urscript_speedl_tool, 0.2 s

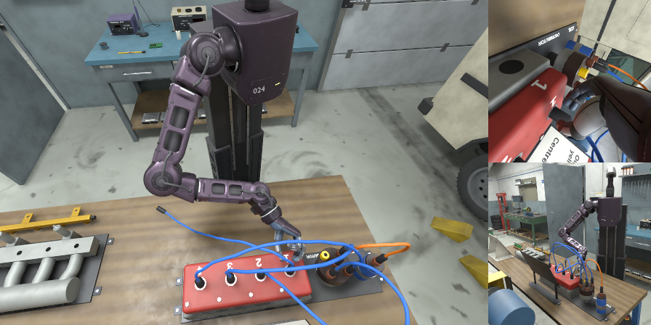R 123 660 189, -4 44 -90, 99 14 3, 24, tips 13 23 103, 20 59 105, 5 59 104, -8 34 55, -18 33 50. Base. Camera 803, 0 77 64, 100 1 0

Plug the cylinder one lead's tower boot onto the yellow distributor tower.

speedl(in_tool([0.041, -0.097, -0.089, -0.03, 0.26, -0.52]), a=5)
rq_move(171)
set_thumb([-0.005, -0.049, 0.012])
set_index([0.001, 0.018, 0.005])
set_middle([0.000, 0.018, 0.008])
set_ring([0.000, 0.000, 0.000])
set_little([-0.002, 0.000, 0.005])
set_base([0.000, 0.000, 0.00])
